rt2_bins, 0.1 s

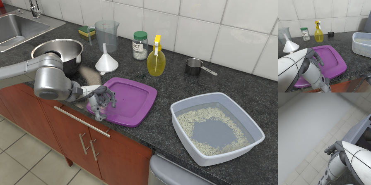R 489 -329 1263, 69 72 4, 70 -69 19, 104, tips 9 -10 133, 25 112 135, 7 113 135, -11 113 131. L 546 156 939, 6 -50 -86, -99 -11 0, 27, tips 15 -21 122, 17 -80 123, 6 -47 80, -11 -44 71. Camera 179 -186 1468, 64 38 -66, 52 -86 0

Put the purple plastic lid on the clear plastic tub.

0 128 128 128 128 128 128 0 128 128 128 128 128 128 128 128 128 128 128 128 129 129 123 128 128 128 188 128 128 128 128 128 128 128 128 128 128 128 128
